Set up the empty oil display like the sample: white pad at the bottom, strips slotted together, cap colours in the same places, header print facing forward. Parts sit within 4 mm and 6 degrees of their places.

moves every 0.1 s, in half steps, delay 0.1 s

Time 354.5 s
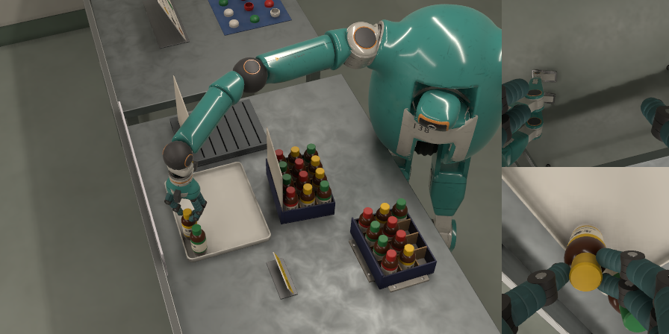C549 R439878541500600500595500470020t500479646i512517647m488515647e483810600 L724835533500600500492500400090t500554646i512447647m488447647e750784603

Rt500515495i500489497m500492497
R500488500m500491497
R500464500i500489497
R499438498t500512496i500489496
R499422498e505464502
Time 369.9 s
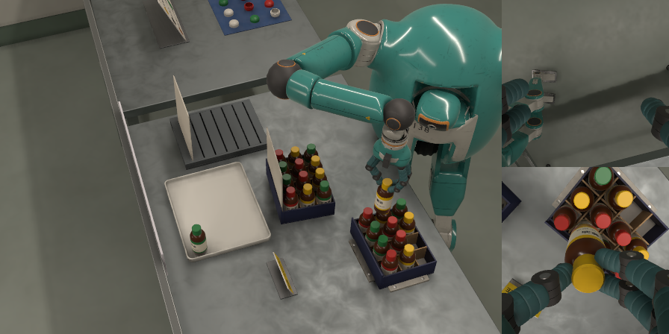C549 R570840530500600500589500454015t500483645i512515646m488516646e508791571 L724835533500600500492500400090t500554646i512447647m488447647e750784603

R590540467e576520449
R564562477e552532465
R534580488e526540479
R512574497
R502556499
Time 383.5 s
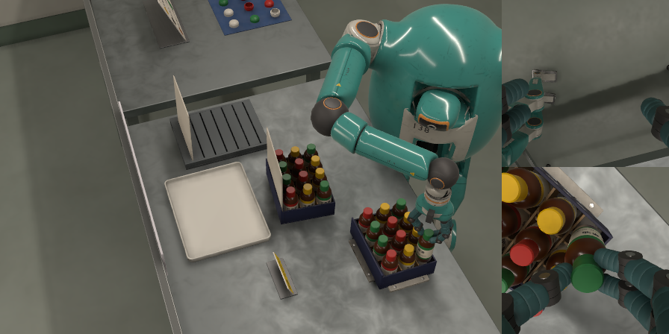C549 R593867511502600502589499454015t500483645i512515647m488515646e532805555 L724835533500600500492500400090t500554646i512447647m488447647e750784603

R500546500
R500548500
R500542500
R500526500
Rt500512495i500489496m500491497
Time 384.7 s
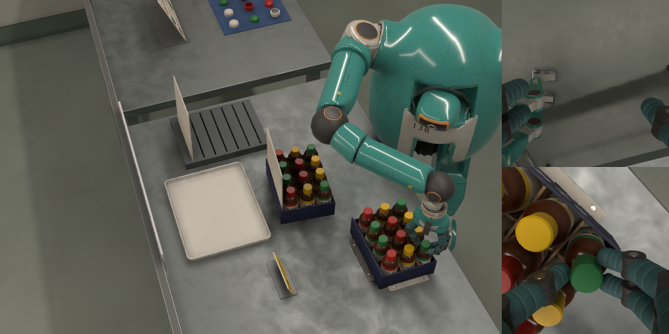C549 R593878511502600502589499454022t500479645i512518647m488519646e533812554 L724835533500600500492500400090t500554646i512447647m488447647e750784603

hold
Ri500501500
hold
hold
R500478500e500482500
R498458501t500504500i500495500m500496500e498470501
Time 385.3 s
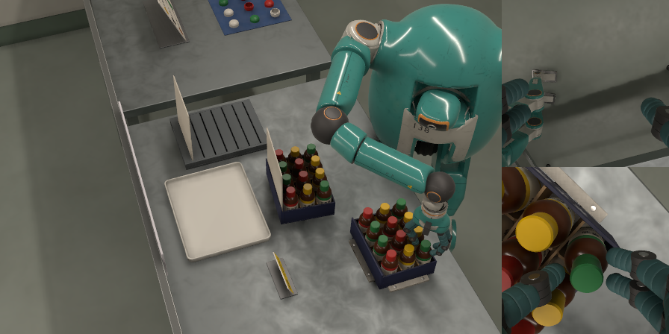C549 R593878511502600502589500454033t500475645i512525647m488524646e533812554 L724835533500600500492500400090t500554646i512447647m488447647e750784603

R491444504500504500500t500505500i500494500m500495500
R476446509500510500500
R448456517496520500500t500503499i500497499
R420468528493530499500t500507498i500494498m500495499
R406474535493536499500t500501500i500500499m500499500
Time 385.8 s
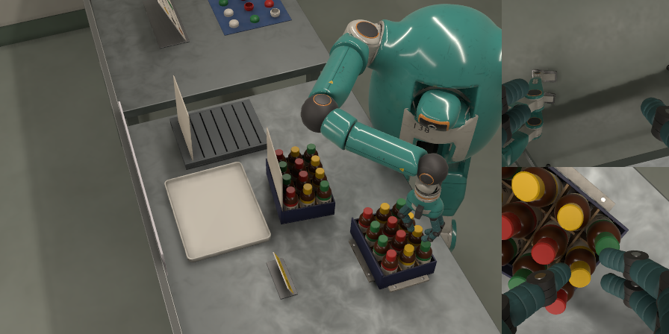C549 R585865514502600499583498445022t500480645i512519647m488520646e526804557 L724835533500600500492500400090t500554646i512447647m488447647e750784603

R404474536493536499500t500499501i500501500e412474558
R406476535492536502500e419472564
R406476535492536502500e424476568
R405476533493536499500e430480572
R405476533493538499500
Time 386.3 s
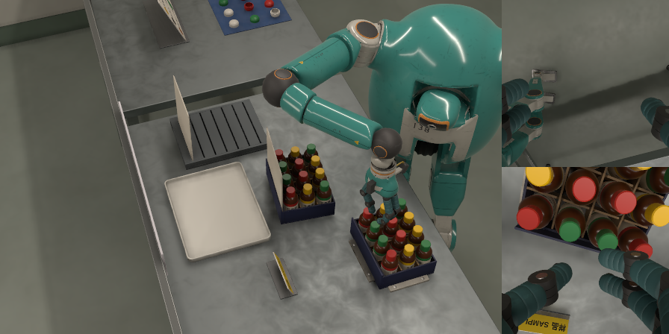C549 R560858524500600491560492421021t500480646i512519646m488519646e503798573 L724835533500600500492500400090t500554646i512447647m488447647e750784603

R405474533493538499500
R406476535494536501500
R406474535494536501500
R405474533492536502500
R405474533491536500500
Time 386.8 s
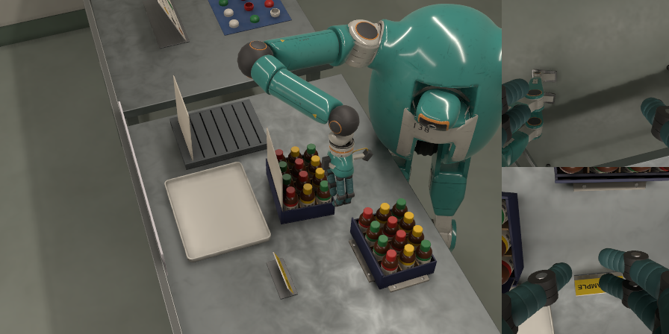C549 R534851533497599484530486406021t500480646i512519646m488519646e488794595 L724835533500600500492500400090t500554646i512447647m488447647e750784603

R407476532493536499500
R406478535494536501500
R406480535492536502500
R405484533492538502500
R405490533494538501500
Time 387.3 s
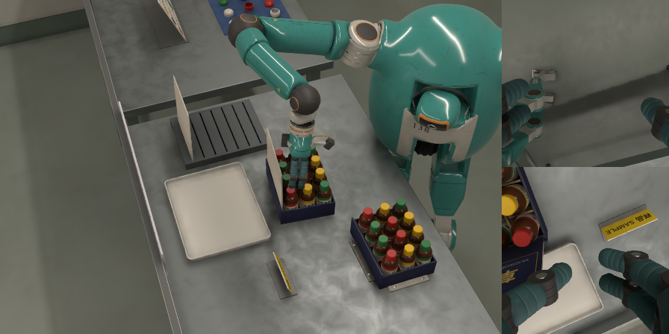C549 R509845542490597479497478402021t500480646i512519646m488519646e481790619 L724835533500600500492500400090t500554646i512447647m488447647e750784603

R405494533493536499500
R405496533491536500500
R405496533492536502500
R408496534492536502500
R407496532492536502500
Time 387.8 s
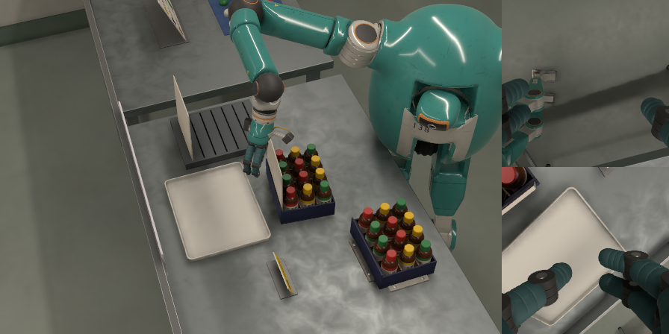C549 R483844551483596476465471411021t500480646i512519646m488519646e481788637 L724835533500600500492500400090t500554646i512447647m488447647e750784603

R405496533492538502500
R406496535491538500500
R406496535491536500500e505502529
R411496532494534501500
R420496526494530501500
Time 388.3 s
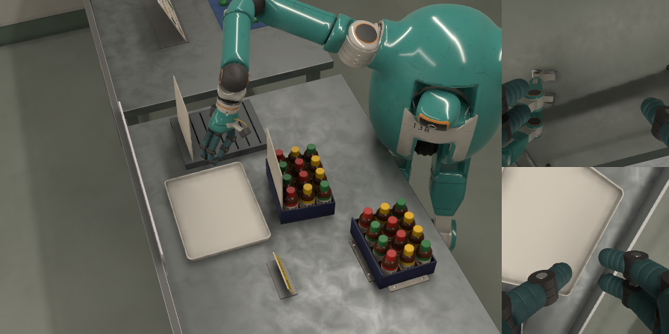C549 R458843561475594476437465430021t500480646i512519646m488519646e483786648 L724835533500600500492500400090t500554646i512447647m488447647e750784603

R433500522494526501500
R453498517496520502500
R476498509498510501500
hold
hold
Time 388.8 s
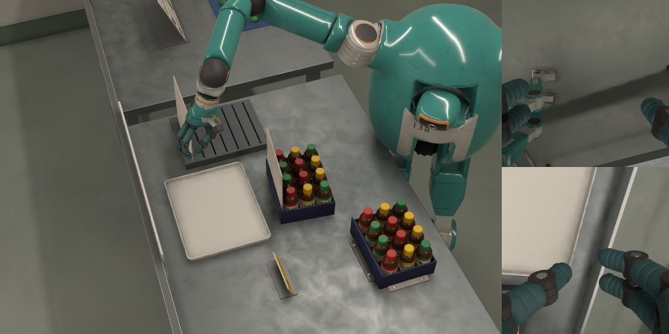C549 R445842566471593477426463444021t500480646i512519646m488519646e484786650 L724835533500600500492500400090t500554646i512447647m488447647e750784603

hold
hold
hold
R502500499
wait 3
B500500496
B500501483
B500501466
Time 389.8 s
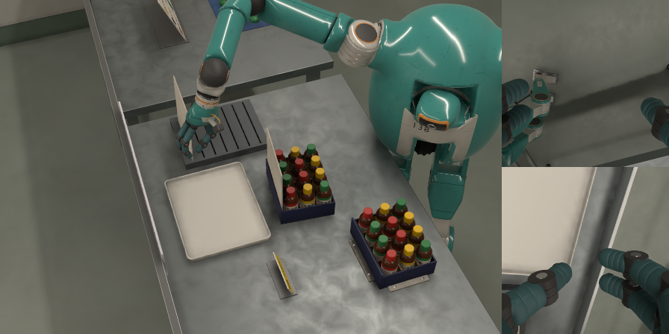C549 R445842567470593478426463444021t500480646i512519646m488519646e484786650 L723835532500600500491500400090t500554646i512447647m488447647e750784603

B500501450
B499501440
B499501434
B499500435
B500500441
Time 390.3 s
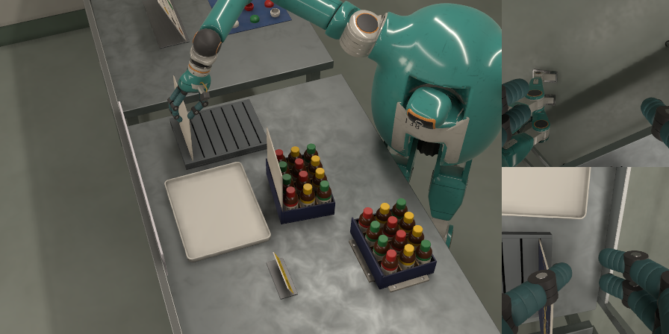C549 R436842603466593484416463461021t500480646i512519646m488519646e491786674 L702835513500600500471500404090t500554646i512447647m488447647e744784579

B500501452
B500501467
B500500486
hold
hold
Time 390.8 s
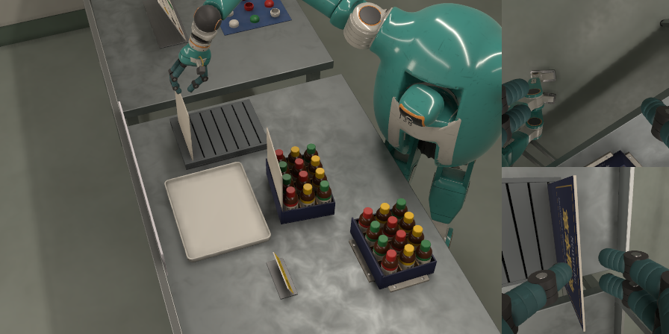C549 R435842627465593488412463472021t500480646i512519646m488519646e500786693 L687835503500600500459500409090t500554646i512447647m488447647e735784560

hold
hold
hold
hold
E502500
E517500
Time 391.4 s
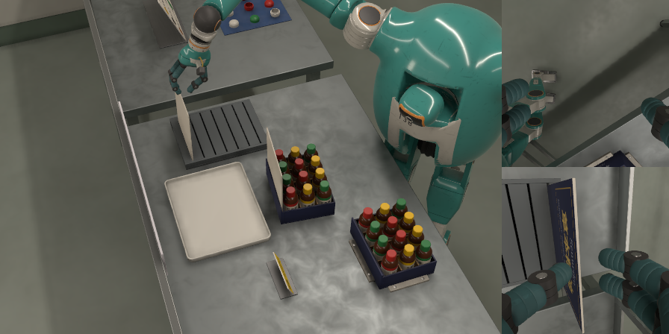C549 R435842626465593489412463472021t500480646i512519646m488519646e499786693 L687835504500600500459500409090t500554646i512447647m488447647e735784561

E544500
E571501
E585501
E577501
E551501
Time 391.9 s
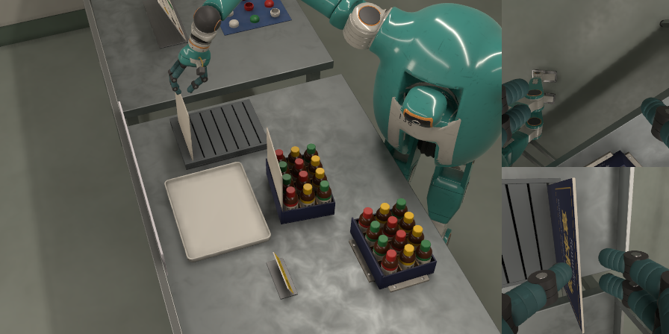C549 R435842626465593489412463472021t500480646i512519646m488519646e499786693 L687835504500600500459500409090t500554646i512447647m488447647e735784561

hold
hold
hold
hold
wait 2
R500508513
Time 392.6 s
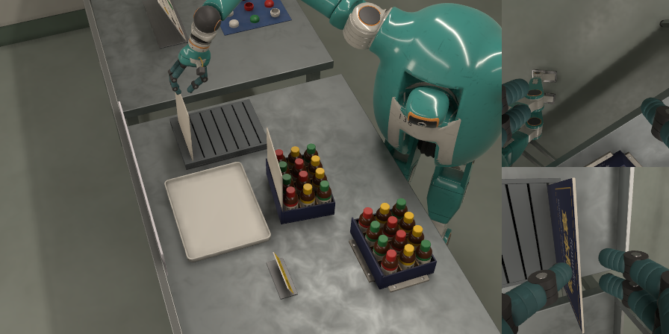C549 R435842626465593489412463472021t500480646i512519646m488519646e499786693 L687835504500600500459500409090t500554646i512447647m488447647e735784561

R502514527500502500500
R501516532
R500514528
R499510515
hold
